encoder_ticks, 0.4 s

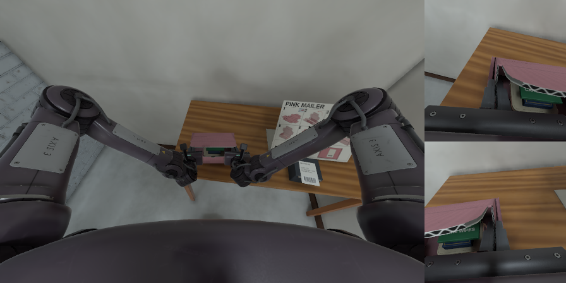R joints 89 23 -147 111 11 -76 133, 508 -109 109, 88 0 -47, -3 -100 -4, 2. L joints 89 21 -143 110 -10 -78 151, 507 100 110, 88 2 -47, 4 -100 4, 2. Torso joints 811. Base. Head 0 55. Camera 128 0 711, 57 0 -82, 0 -100 0
3058,2310,372,3309,2176,1182,3557,2,3061,2282,424,3304,1936,1166,3766,2,811,0,0,2048,2049,2674

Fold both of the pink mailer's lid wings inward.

3054,2310,378,3304,2173,1185,3556,22,3061,2282,424,3302,1936,1168,3766,4,811,0,0,2048,2047,2673
